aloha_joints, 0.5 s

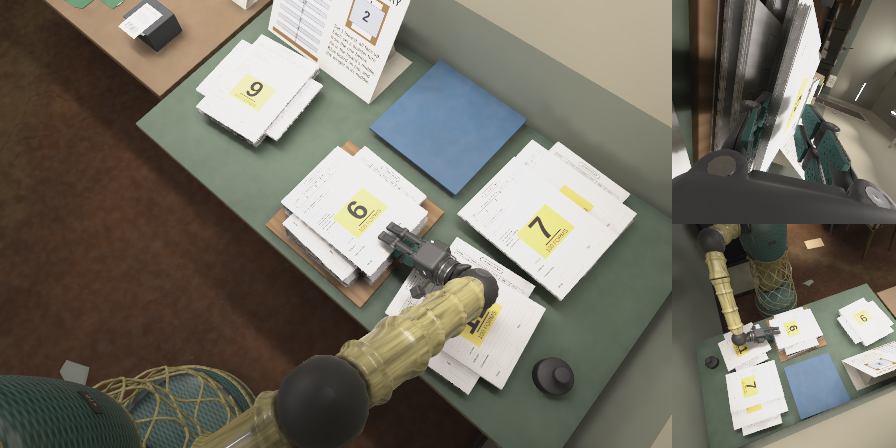R joints 118 15 -3 75 -120 79 133, 874 -212 103, 0 92 -40, 0 40 92, 41. Torso joints 620. Base. Camera 568 -405 1160, 22 28 -93, 67 -74 -7
[2.068, 0.267, -0.046, 1.310, -2.098, 1.381, 2.318, 0.37, 0.620, 0.000, 0.000, 0.000]

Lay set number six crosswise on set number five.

[2.107, 0.213, -0.100, 1.333, -2.150, 1.296, 2.339, 0.40, 0.620, 0.000, 0.000, 0.000]
